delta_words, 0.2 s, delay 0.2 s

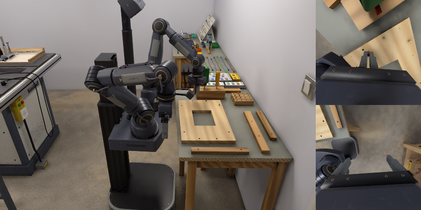R 21 538 782, 0 100 0, -10 0 -100, 110. L 236 723 1424, 1 100 0, 78 -1 -62, 6. Base. Camera 810, -1 49 87, 100 2 0

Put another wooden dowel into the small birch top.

R right 0 tipaway 0 L left 22 down 11 away 6 tipaway 0 close 6
